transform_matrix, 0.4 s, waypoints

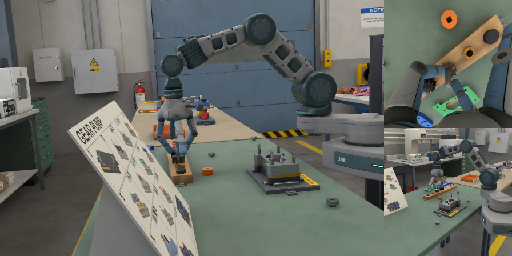R 514 -380 925, 0 -1 -100, 90 -43 0, 26, tips 0 -22 158, 124 0 138, 0 22 158, -124 0 138. Base. Camera 1162 625 1177, -57 -81 -16, -81 58 -6
matrix: 0.426 0.905 -0.004 0.514 0.905 -0.426 -0.005 -0.380 -0.006 -0.001 -1.000 0.925; gripper: 0.026; thumb: 0.000 -0.022 0.158; index: 0.124 0.000 0.138; middle: 0.000 0.022 0.158; ring: -0.124 0.000 0.138
base: 0.000 0.000 0.000

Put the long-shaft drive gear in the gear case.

matrix: 0.434 0.901 -0.006 0.514 0.901 -0.434 -0.001 -0.380 -0.004 -0.005 -1.000 0.925; gripper: 0.014; thumb: 0.000 -0.016 0.158; index: 0.123 0.000 0.138; middle: 0.000 0.017 0.158; ring: -0.124 0.000 0.139
